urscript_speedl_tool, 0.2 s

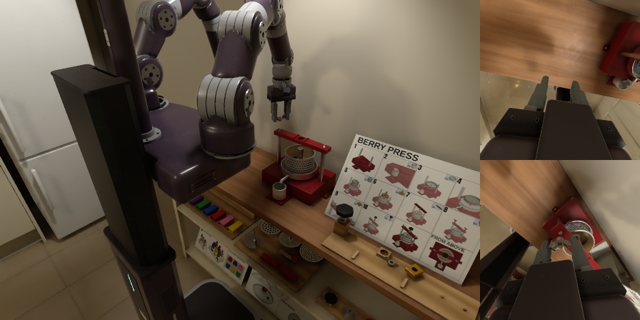R 136 467 1053, 0 100 1, 97 0 26, 41. L -65 506 1144, 1 100 1, 74 0 -67, 45. Base. Camera 1539, -2 53 85, 100 4 0

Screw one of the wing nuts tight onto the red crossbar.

speedl(in_tool([-0.005, 0.004, -0.001, 0.00, 0.00, 0.00]), a=5) # right
rq_move(169) # right
speedl(in_tool([0.000, 0.000, 0.000, 0.00, 0.00, 0.00]), a=5) # left
rq_move(133) # left
set_base([0.000, 0.000, 0.00])
